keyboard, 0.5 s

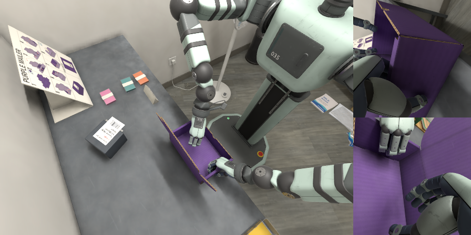R 85 646 280, -7 100 0, -19 -2 -98, 39, tips 13 14 104, 18 65 105, 3 66 105, -10 66 102. L 158 697 153, -38 90 -21, 55 4 -83, 5, tips 13 -32 103, 17 -49 105, 3 -50 104, -11 -50 102. Base. Camera 1510, 0 86 50, 100 0 0

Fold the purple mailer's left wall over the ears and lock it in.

R> a9 r46 w31 k4 l2 L> a23 s10 e1 x5
